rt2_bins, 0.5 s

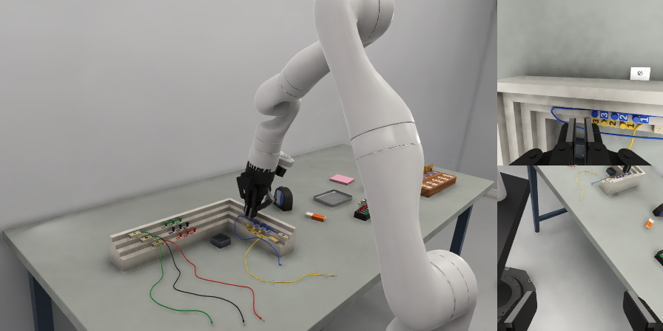R 348 -57 203, 19 65 -74, 96 3 27, 85. L 581 503 88, 22 10 -97, -76 -61 -24, 9. Camera -366 661 511, 94 -14 -30, -13 -99 7

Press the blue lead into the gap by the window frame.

0 128 128 128 128 128 128 0 84 89 117 136 135 130 255
